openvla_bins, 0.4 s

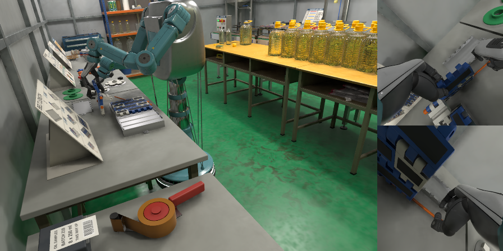R -558 -163 1556, 8 90 44, -91 24 -33, 7, tips 18 31 106, 18 63 108, 6 43 74. L -503 -211 1373, 30 79 53, 88 -45 17, 11, tips 15 -33 124, 20 -58 126, 3 -59 125. Base. Camera 1365, -8 -90 -43

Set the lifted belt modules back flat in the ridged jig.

128 143 135 129 126 129 19 128 128 128 128 128 128 128 128 128 128 128 128 128 128 128 0 128 128 128 128 128 128 128 128 128 128 128 128
